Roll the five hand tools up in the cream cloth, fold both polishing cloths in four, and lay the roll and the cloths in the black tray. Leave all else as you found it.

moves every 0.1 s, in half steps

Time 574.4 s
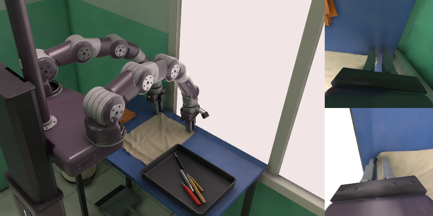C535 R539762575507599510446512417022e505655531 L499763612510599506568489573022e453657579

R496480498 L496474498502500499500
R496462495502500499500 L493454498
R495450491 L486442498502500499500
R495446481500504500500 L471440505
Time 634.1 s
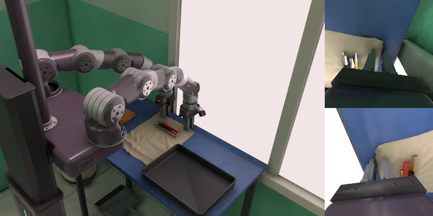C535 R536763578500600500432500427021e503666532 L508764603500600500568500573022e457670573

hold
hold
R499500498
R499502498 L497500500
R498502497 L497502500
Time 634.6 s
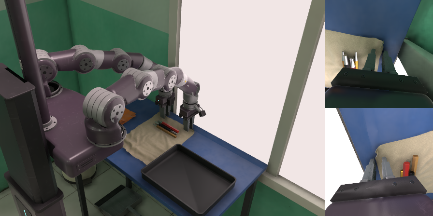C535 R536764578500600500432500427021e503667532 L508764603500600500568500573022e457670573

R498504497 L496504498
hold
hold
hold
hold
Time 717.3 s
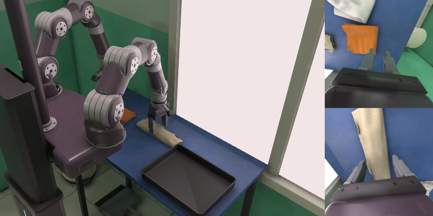C535 R500755567500600500432500427075e485639532 L437741613500600500427500568031e420621586

R499500498
R499502498
R500506497
R500508497
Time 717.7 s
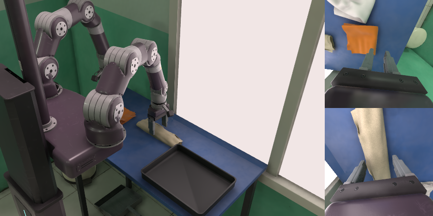C535 R500757566500600500432500427075e485640533 L437741613500600500427500568031e420621586

R500508497
R499508498
R498510497
R499510496
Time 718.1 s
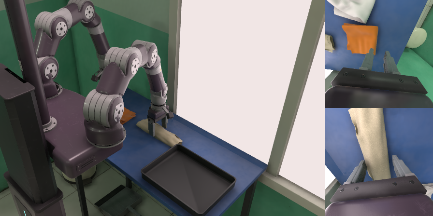C535 R500759566500600500432500427075e485642533 L437741613500600500427500568031e420621586

R500510497
R500510497
R499510498
R499510498
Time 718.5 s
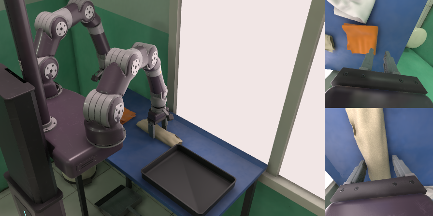C535 R500762566500600500432500427075e486644534 L437741613500600500427500568031e420621586

R500508497
R500506497
R500506497
hold
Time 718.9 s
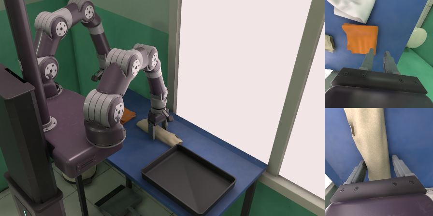C535 R500763566500600500432500427075e486646534 L437741613500600500427500568031e420621586

hold
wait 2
R498498497500500500490
R498498497500500500480
R496500495
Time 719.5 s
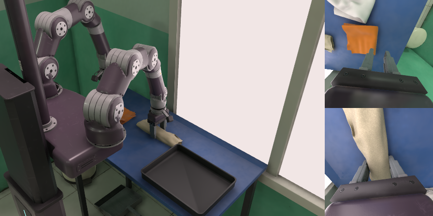C535 R499763566500600500432500427056e486646534 L437741613500600500427500568031e420621586

R498500494500500500490
R498500494
hold
R498498497
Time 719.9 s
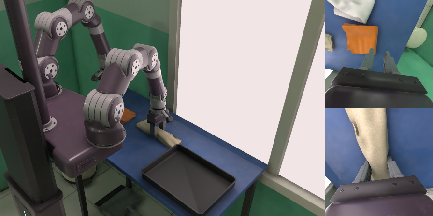C535 R499764566500600500432500427046e486646534 L437741613500600500427500568031e420621586

R498498497500500500490
R499498498500500500490
R502498499500500500504
hold
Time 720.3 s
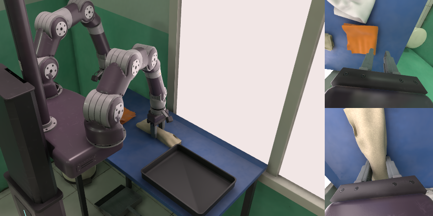C535 R499763566500600499432500427041e486646534 L437741613500600500427500568031e420621586

hold
R499498498502500499490
R499498498502500499490
hold
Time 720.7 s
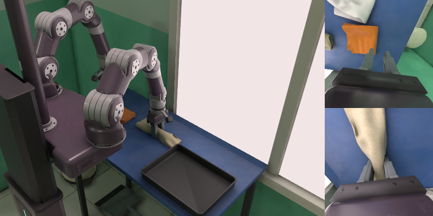C535 R499763566500600500432500427031e485646534 L437741613500600500427500568031e420621586

R500500497
R500500497501500502492
hold
hold
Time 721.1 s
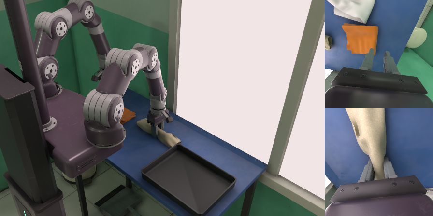C535 R499764566500600500432500427029e486646534 L437741613500600500427500568031e420621586

hold
hold
R499500498500500500490
hold
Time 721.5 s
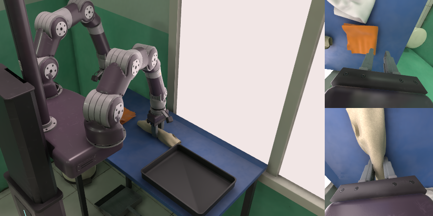C535 R499763566499600500432500427027e486646534 L437741613500600500427500568031e420621586

hold
hold
hold
hold
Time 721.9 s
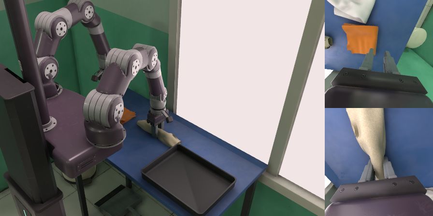C535 R499763566500600500432500427027e486646534 L437741613500600500427500568031e420621586

hold
hold
hold
hold
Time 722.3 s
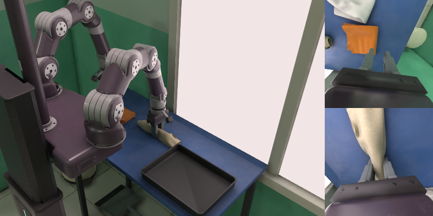C535 R499763566499600500432500427027e486646534 L437741613500600500427500568031e420621586

R500500497
hold
hold
hold
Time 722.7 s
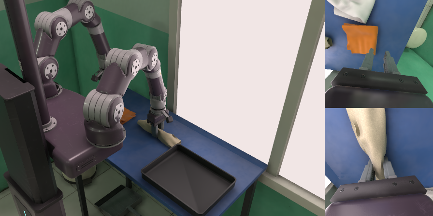C535 R499763566500600500432500427027e486646534 L437741613500600500427500568031e420621586

hold
hold
hold
hold
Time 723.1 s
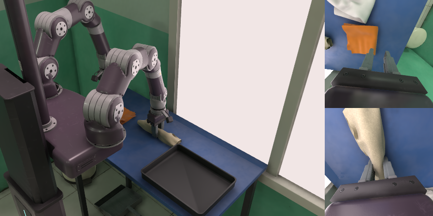C535 R499763566499600500432500427027e486646534 L437741613500600500427500568031e420621586

hold
hold
hold
hold
